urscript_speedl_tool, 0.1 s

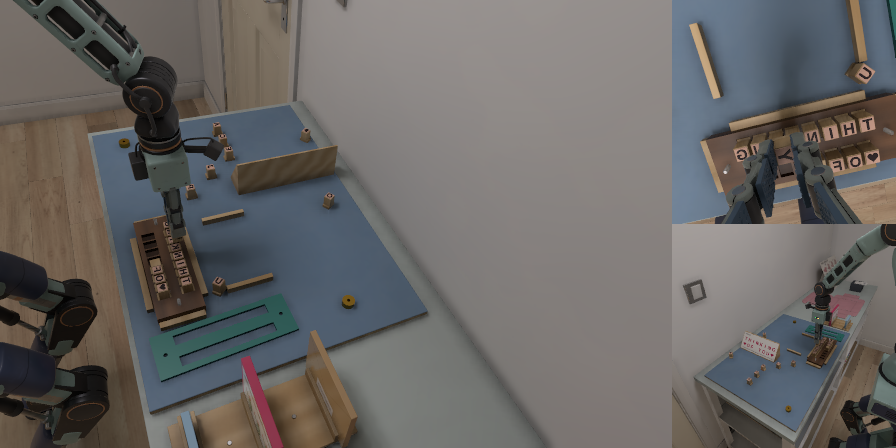R -223 672 619, 0 100 0, 44 0 -90, 17. Base. Camera 781, 8 72 69, 99 -11 0

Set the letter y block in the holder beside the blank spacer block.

speedl(in_tool([-0.053, -0.006, -0.027, 0.07, -0.06, -1.63]), a=5)
rq_move(235)
set_base([0.000, 0.000, 0.00])
